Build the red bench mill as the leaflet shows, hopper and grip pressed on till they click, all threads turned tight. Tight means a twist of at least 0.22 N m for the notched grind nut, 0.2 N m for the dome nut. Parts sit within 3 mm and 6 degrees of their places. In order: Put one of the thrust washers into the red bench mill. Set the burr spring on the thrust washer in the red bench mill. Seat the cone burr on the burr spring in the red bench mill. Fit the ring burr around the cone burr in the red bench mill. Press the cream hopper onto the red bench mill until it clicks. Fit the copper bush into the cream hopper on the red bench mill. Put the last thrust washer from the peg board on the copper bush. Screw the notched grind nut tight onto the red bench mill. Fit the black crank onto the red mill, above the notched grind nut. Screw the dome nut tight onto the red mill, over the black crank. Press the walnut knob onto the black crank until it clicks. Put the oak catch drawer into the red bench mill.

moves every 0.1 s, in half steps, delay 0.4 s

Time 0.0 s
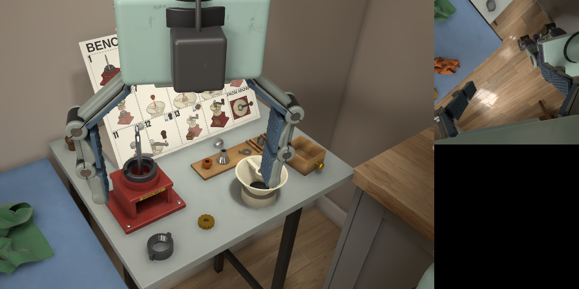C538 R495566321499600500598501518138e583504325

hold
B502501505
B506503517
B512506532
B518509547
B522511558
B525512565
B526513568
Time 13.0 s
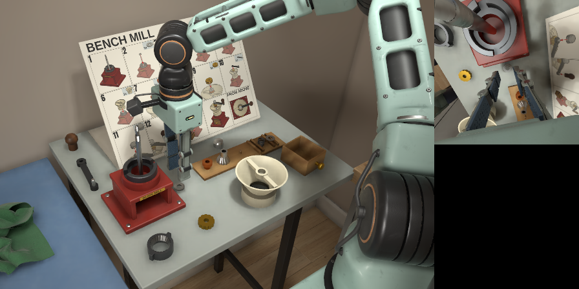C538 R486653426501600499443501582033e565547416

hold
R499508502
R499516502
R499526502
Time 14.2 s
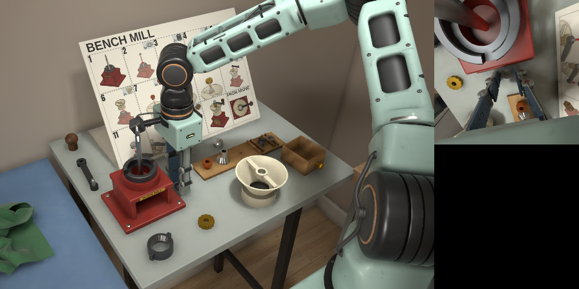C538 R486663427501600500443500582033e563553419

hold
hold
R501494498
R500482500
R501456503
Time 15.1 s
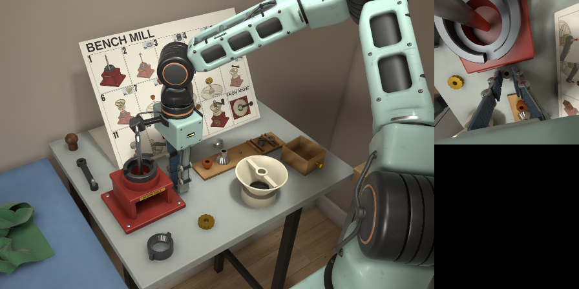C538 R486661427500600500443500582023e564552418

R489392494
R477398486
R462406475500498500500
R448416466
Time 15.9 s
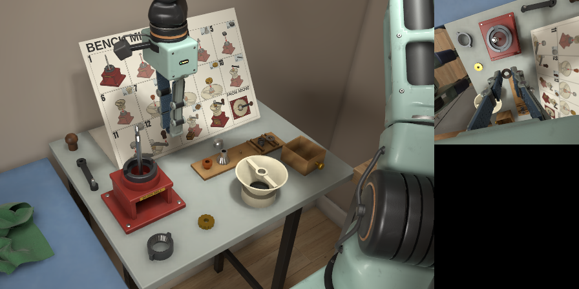C538 R481619424500600500442499582023e566535407

R486510491
R495518496
hold
R500502500
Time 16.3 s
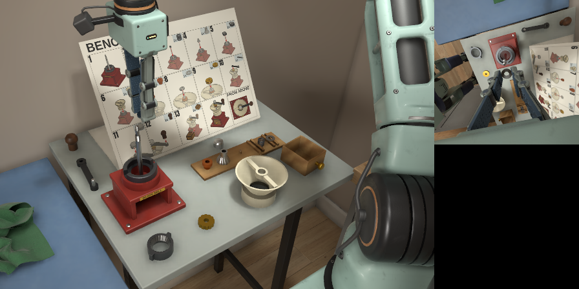C538 R469607415500600500441500581023e557531403

hold
hold
R499508497
R497516497
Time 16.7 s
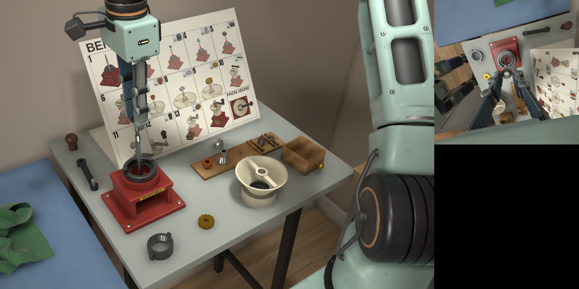C538 R467609414500600500441500581023e555532404

R499516497
R501514498
R500516500
R500520500
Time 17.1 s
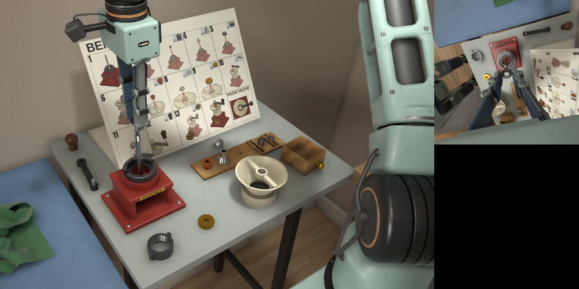C538 R467610414500600500441500581023e555532404

R500524500
R500524500
R500524500
R500528500
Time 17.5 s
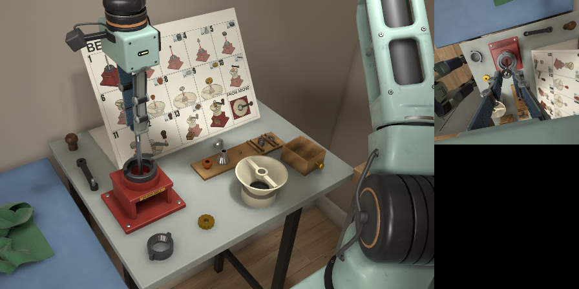C538 R467614414500600500441500581023e554533405

R500540500
R500552500
R500560500
R500560500
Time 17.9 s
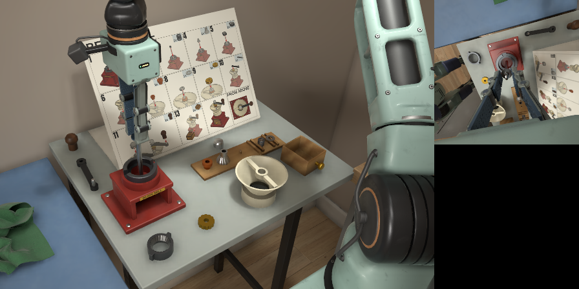C538 R467619414500600500441500581023e554535406

R501548498
R501530498
R501514498
hold
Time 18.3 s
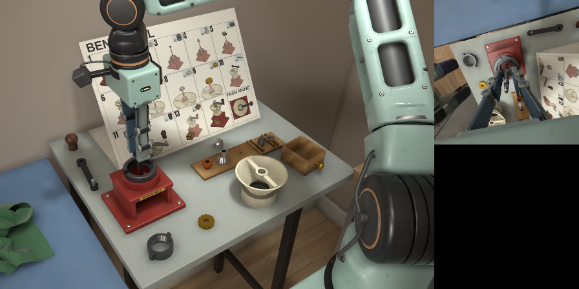C538 R467631414500600500441500581023e552539409

hold
R500500500500500500508
hold
hold
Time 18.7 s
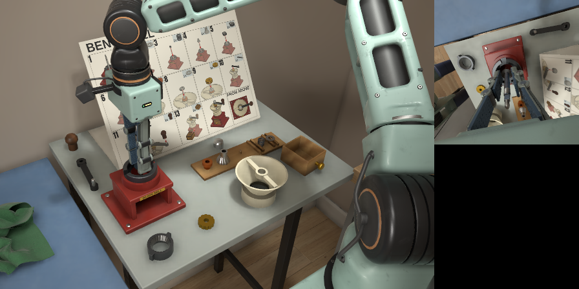C538 R467637414500600500441500581023e551541411

hold
R500498500
R500488500
R500472500
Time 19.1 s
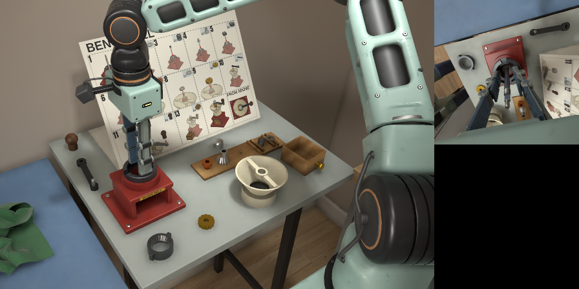C538 R467637414500600500441500581031e551541411

R500446500
R499422502
R499408502
R500406500
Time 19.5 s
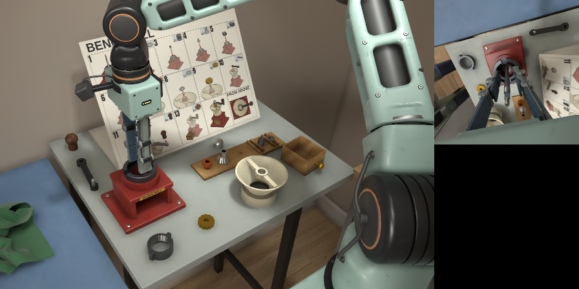C538 R467635414500600500441500581031e552541411

R502422501
R508444507498500499500
R522480518497500501500
R537510529496500505500
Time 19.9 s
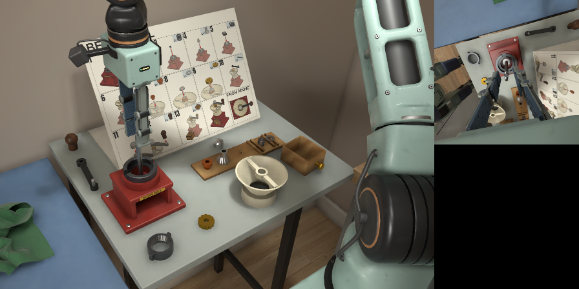C538 R467617414499600500441499581031e554535407

R554530541493500508500
R567542552492500510500
R572546556492500510500
R572546556492502510500
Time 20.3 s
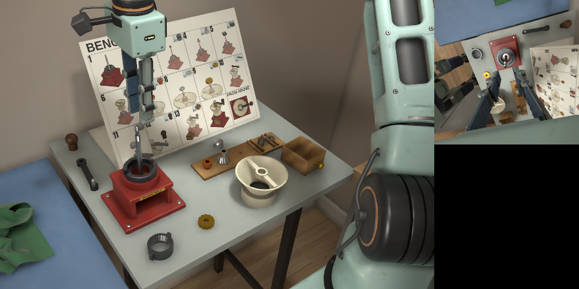C538 R470608416498600499441500581031e557532404

R570548555492502510500
R572548556492500510500
R572546556492500510500
R574548556492502510500
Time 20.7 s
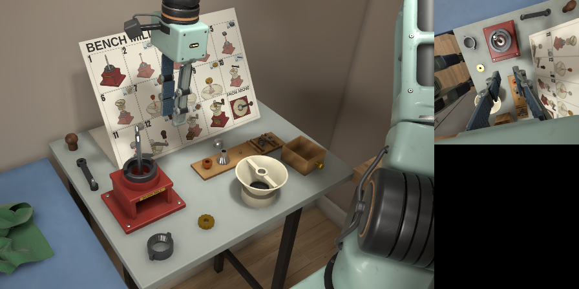C538 R485617428491599494441500581031e573537407

R572548556492502510500
R572546556493500508500
R572546556495500509500
R572546557494502511500
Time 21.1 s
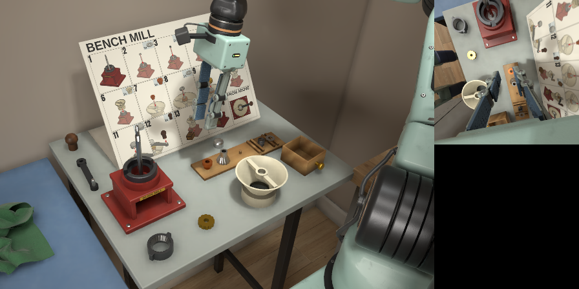C538 R501627440482598488442500581031e590546410

R572546556492502510500e533548503
R572548556492500510500e520534503
R567544552493500508500e508518503
R559538545496500507500e504522506
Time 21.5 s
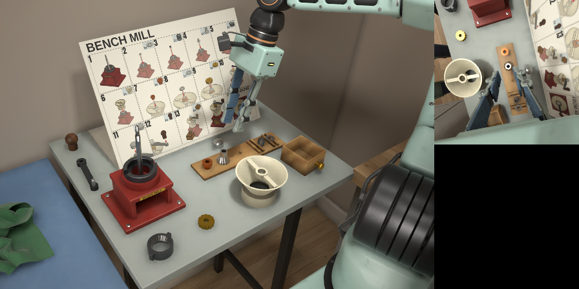C538 R518638453475595483443500582031e602558411

R542528533496500505500e498512506
R525518521e492498504
R511506510e494492500
Re499494497
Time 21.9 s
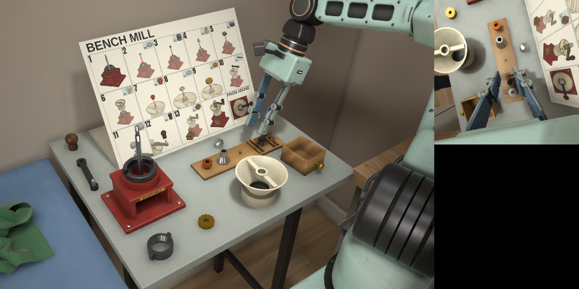C538 R533648465467592477443500582031e608567411

hold
hold
R498508499
R495516496
